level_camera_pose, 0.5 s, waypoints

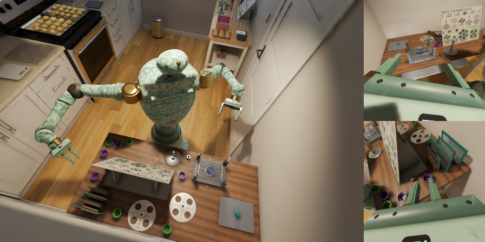R -546 983 360, 64 65 -42, -54 0 -84, 24. L 377 904 660, -41 34 -84, -82 27 51, 110. Base. Camera 1164, 6 83 56, 100 -7 0
R364746340564565458446500416024 L594726415459534416418527551110 B500500500

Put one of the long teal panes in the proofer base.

R363746340565564459447500415024 B465426625
